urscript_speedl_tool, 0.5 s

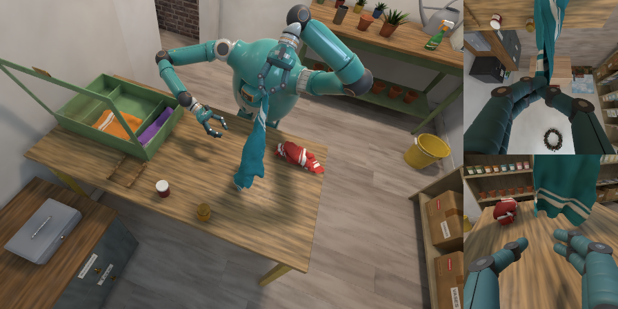R 36 883 764, 80 31 -52, -55 1 -84, 36, tips 0 -27 146, 12 26 147, -12 26 147. L 158 493 595, -31 71 -63, 90 1 -44, 0, tips 0 2 142, 12 0 144, -12 -5 146. Base. Camera 1021, 8 81 58, 100 -9 0

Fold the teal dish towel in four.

speedl(in_tool([-0.008, -0.005, 0.007, 0.00, 0.02, 0.00]), a=5) # right
rq_move(183) # right
set_thumb([0.000, 0.000, 0.000]) # right
set_index([0.000, 0.000, 0.000]) # right
set_middle([0.000, 0.000, 0.000]) # right
speedl(in_tool([-0.012, -0.003, 0.000, -0.11, 0.00, -0.11]), a=5) # left
rq_move(255) # left
set_thumb([0.000, 0.000, 0.000]) # left
set_index([0.000, 0.000, 0.000]) # left
set_middle([0.000, 0.000, 0.000]) # left
set_base([0.000, 0.000, 0.000])
